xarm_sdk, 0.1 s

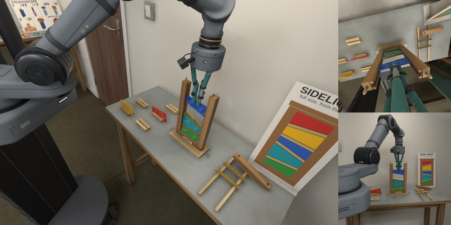R 570 307 231, 0 -1 -100, 100 6 0, 8. Base. Camera 627 -220 591, -23 74 -63, 94 34 7
arm.set_servo_cartesian([569.9, 307.2, 231.2, -179.9, 0.5, 93.3])
arm.set_gripper_position(51)
base.move(0.0, 0.0, 0.0)

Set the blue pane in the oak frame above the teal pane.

arm.set_servo_cartesian([570.6, 306.0, 201.4, -180.1, 0.3, 93.3])
arm.set_gripper_position(37)
base.move(0.0, 0.1, 0.0)
